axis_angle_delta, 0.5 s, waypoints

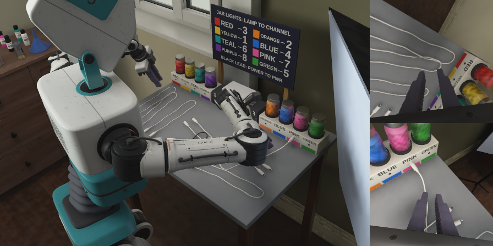R 590 -161 862, 50 -30 -81, -52 -85 -1, 17. L 463 426 891, 39 4 -92, 61 74 29, 26. Base. Camera -150 -904 1801, 37 69 -62, 84 -54 -9

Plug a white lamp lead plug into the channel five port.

right position: -8.0 1.4 -1.3; rotation: -0.17 -0.10 -0.98 42.5
left position: 0.0 0.0 0.0
base: 0.0 0.0 0.0
